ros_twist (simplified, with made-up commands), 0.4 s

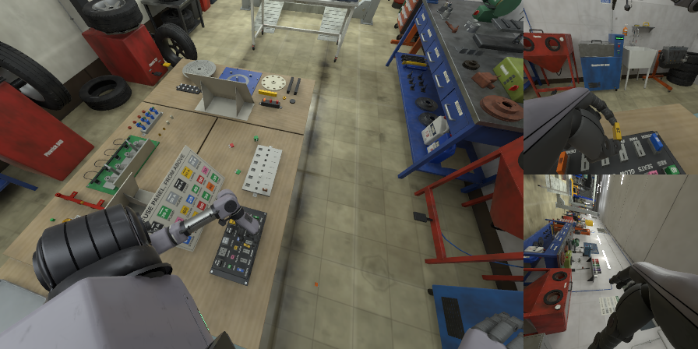R 509 -376 1269, 72 -62 -30, 67 53 52, 96, tips 15 -12 123, 26 105 124, 5 106 125, -16 106 122, -40 102 103. L 222 172 958, -45 -38 -80, -65 76 0, 12, tips 12 -28 124, 22 -66 125, 5 -45 63, -12 -43 56, -28 -40 51. Base. Camera 201 51 1763, 31 38 -87, 78 -63 0

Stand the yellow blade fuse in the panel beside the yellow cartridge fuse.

right_twist: {linear: {x: 0.000, y: 0.000, z: 0.000}, angular: {x: 0.00, y: 0.00, z: 0.00}}
right_gripper: {position: 0.096}
right_thumb: {thumb_x: 0.000, thumb_y: 0.000, thumb_z: 0.000}
right_index: {index_x: 0.000, index_y: 0.000, index_z: 0.000}
right_middle: {middle_x: 0.000, middle_y: 0.000, middle_z: 0.000}
right_ring: {ring_x: 0.000, ring_y: 0.000, ring_z: 0.000}
right_little: {little_x: 0.000, little_y: 0.000, little_z: 0.000}
left_twist: {linear: {x: -0.036, y: -0.011, z: -0.053}, angular: {x: 0.02, y: 0.42, z: 0.24}}
left_gripper: {position: 0.000}
left_thumb: {thumb_x: 0.003, thumb_y: -0.002, thumb_z: -0.001}
left_index: {index_x: 0.000, index_y: 0.000, index_z: 0.000}
left_middle: {middle_x: 0.000, middle_y: 0.000, middle_z: 0.000}
left_ring: {ring_x: 0.000, ring_y: 0.000, ring_z: 0.000}
left_little: {little_x: 0.000, little_y: -0.001, little_z: -0.002}
cmd_vel: {linear: {x: 0.000, y: 0.000}, angular: {z: 0.000}}
